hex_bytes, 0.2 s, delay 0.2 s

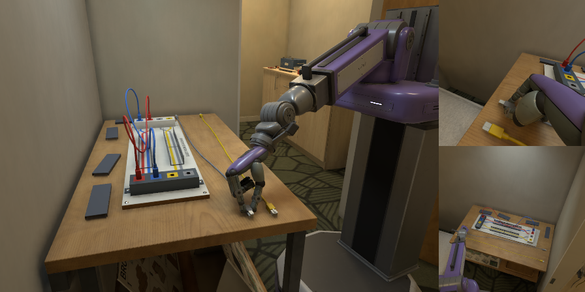R 63 345 554, 13 87 -48, -96 0 -27, 0, tips 15 40 122, 16 63 122, 7 32 72, -8 29 65, -17 31 57. Base. Camera 349, 0 35 94, 100 0 0

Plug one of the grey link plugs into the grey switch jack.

82B8566117ED7B1815FF58018147FF80B7E98008008097F18008008008047FF7F1800800800
